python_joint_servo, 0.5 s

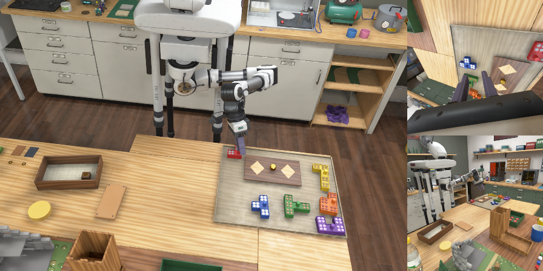R joints -102 94 65 129 94 97 46, 581 270 207, 33 26 -91, -88 -25 -39, 30. Torso joints 635. Base. Camera 1516 209 1137, -73 -6 -68, -12 99 3
arm.servo_j([-1.778, 1.632, 1.128, 2.249, 1.641, 1.696, 0.810])
arm.gripper.move(0.030)
torso.move(0.635)
base.move(0.000, 0.000, 0.000)

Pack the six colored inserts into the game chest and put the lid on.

arm.servo_j([-1.830, 1.627, 1.221, 1.943, 1.676, 1.706, 1.333])
